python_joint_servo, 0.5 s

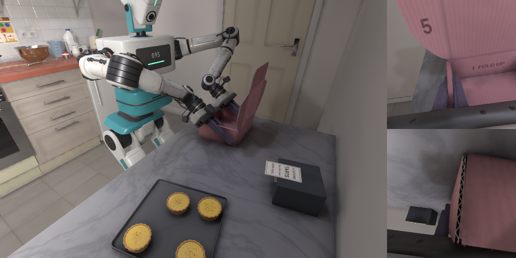R joints 97 16 -120 113 -153 77 -66, 554 -34 829, 83 4 -55, -6 100 -2, 10. L joints 107 32 -134 125 -158 74 -57, 541 165 829, 83 6 -55, 6 -100 -1, 10. Torso joints 262. Base. Camera 811 -627 1242, -52 70 -50, 81 59 -1
right.servo_j([1.697, 0.279, -2.092, 1.969, -2.666, 1.343, -1.145])
right.gripper.move(0.010)
left.servo_j([1.862, 0.550, -2.331, 2.185, -2.752, 1.292, -1.002])
left.gripper.move(0.010)
torso.move(0.262)
base.move(0.000, 0.000, 0.000)

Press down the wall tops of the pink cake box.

right.servo_j([1.668, 0.247, -2.116, 1.940, -2.710, 1.360, -1.122])
right.gripper.move(0.027)
left.servo_j([1.818, 0.506, -2.341, 2.151, -2.783, 1.331, -0.978])
left.gripper.move(0.027)
torso.move(0.260)
